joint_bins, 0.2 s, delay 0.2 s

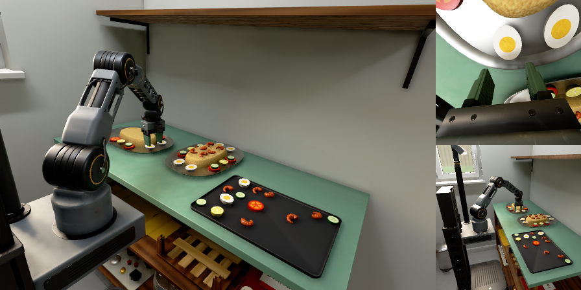R joints -28 37 88 0 55 124, 514 244 61, 0 0 -100, 100 -10 0, 53. Torso joints 471. Base. Camera -196 -584 495, 78 51 -38, 57 -82 8

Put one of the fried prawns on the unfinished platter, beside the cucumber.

147 113 152 128 120 131 125 128 128 128 128
